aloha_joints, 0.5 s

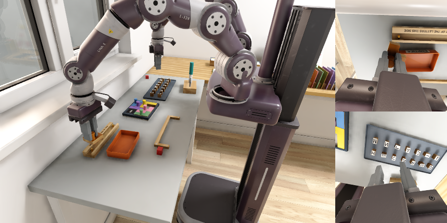R joints 1 31 12 95 0 43 -34, 484 -198 169, 0 0 -100, 54 -84 0, 38. L joints 30 39 23 74 0 44 -33, 471 424 111, 0 1 -100, -5 -100 -1, 16. Torso joints 695. Base. Camera 53 854 518, 28 -82 -50, -94 -34 3
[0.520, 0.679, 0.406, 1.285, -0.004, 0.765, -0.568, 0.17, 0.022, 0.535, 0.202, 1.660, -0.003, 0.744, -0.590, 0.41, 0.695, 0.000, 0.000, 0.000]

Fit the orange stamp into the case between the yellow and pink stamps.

[0.335, 0.532, 0.491, 1.461, 0.008, 0.651, -1.056, 0.00, 0.023, 0.533, 0.203, 1.662, -0.002, 0.743, -0.592, 0.41, 0.695, 0.000, 0.000, 0.000]
